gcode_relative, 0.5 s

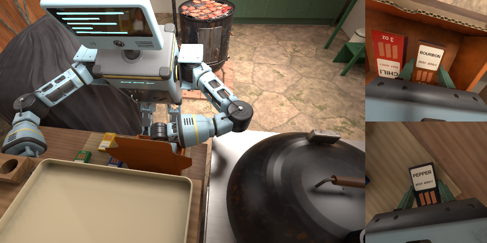R 640 -232 868, 17 31 -94, 86 -51 -1, 55. L 429 160 875, -1 0 -100, 4 100 0, 54. Base. Camera 800 325 1642, -61 -12 -78, -13 99 -5

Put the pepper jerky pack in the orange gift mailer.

T1 G91 G1 X-1.3 Y-0.5 Z7.0 A0.0 B0.0 C0.0 S49.8
T2 G91 G1 X0.1 Y-0.3 Z4.5 A0.0 B0.0 C0.0 S65.2
